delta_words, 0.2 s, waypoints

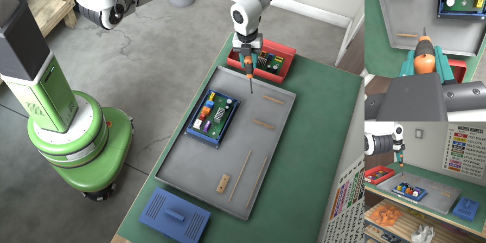R 237 959 808, 20 97 -11, -94 22 26, 31. Base. Camera 1187, -1 86 51, 100 1 0

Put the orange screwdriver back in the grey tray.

R right 21 down 3 away 7 tipnear 6 ccw 17 tipright 1 close 31 B500500500
